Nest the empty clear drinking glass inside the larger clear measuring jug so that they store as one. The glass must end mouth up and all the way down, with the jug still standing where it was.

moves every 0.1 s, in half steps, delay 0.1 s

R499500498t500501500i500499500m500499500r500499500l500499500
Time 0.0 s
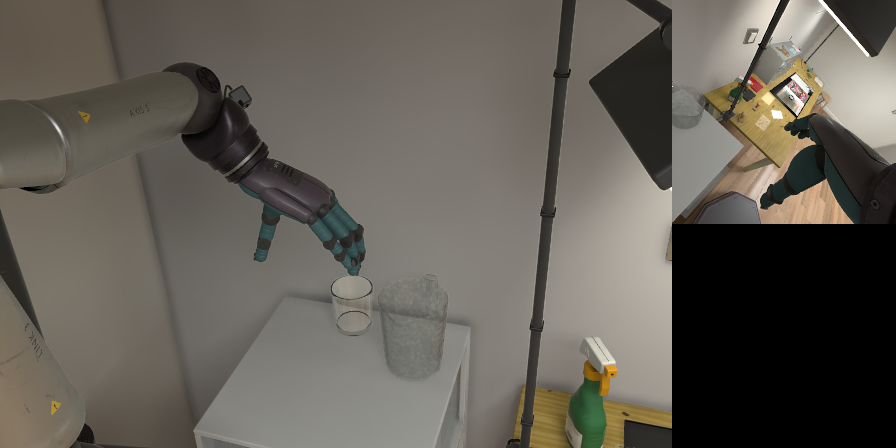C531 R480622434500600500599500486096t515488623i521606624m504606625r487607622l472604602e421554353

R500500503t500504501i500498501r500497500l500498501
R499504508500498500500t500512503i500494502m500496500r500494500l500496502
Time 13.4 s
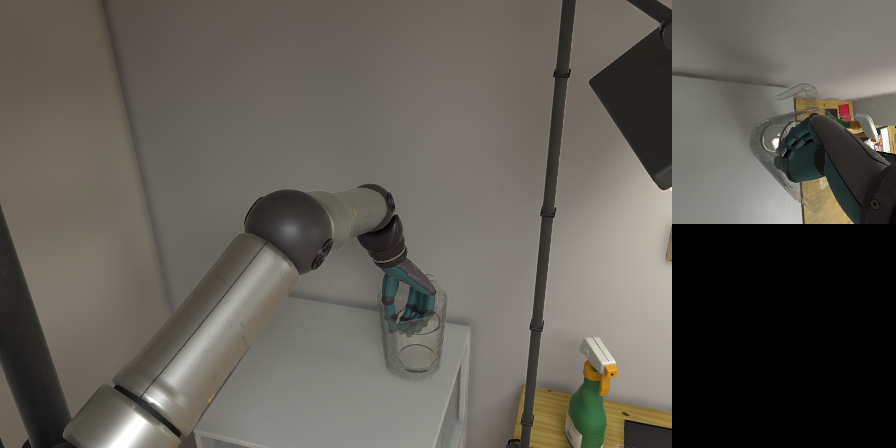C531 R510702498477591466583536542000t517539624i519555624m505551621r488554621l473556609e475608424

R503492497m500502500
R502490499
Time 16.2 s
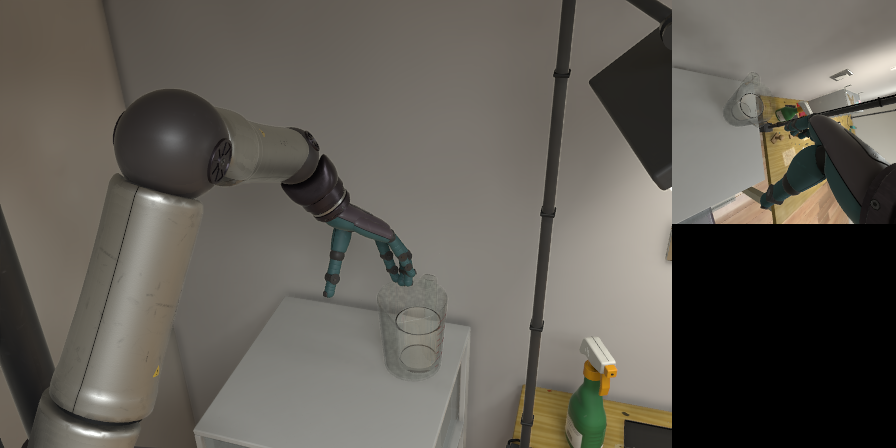C531 R496660472498596472589514543096t515488623i521605624m504606626r487607621l472604602e455566394

hold
hold
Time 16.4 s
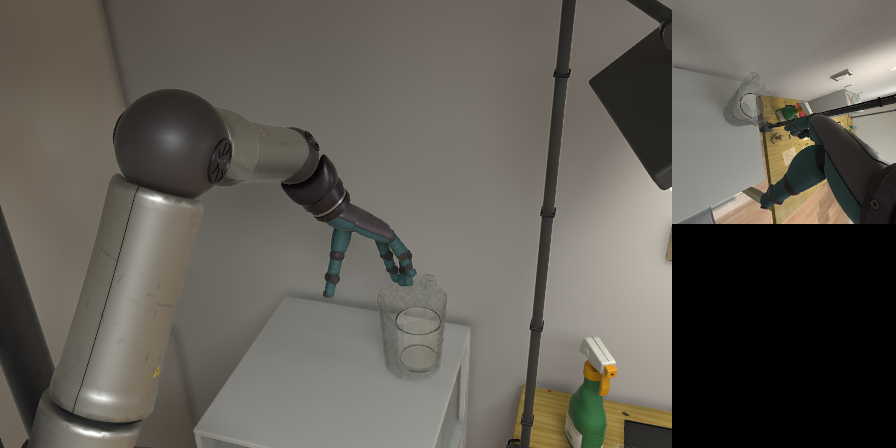C531 R496660472498596472589514543096t515488623i521605624m504606626r487607621l472604602e455566394

hold
hold
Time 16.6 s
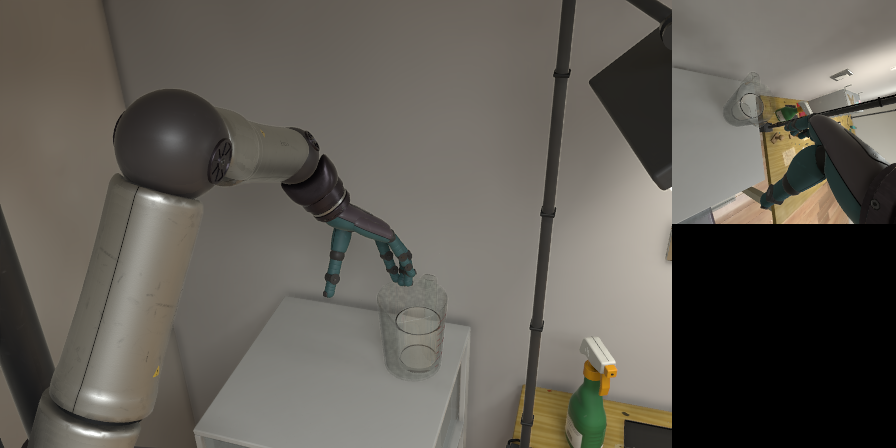C531 R496660472498596472589514543096t515488623i521605624m504606626r487607621l472604602e455566394

done
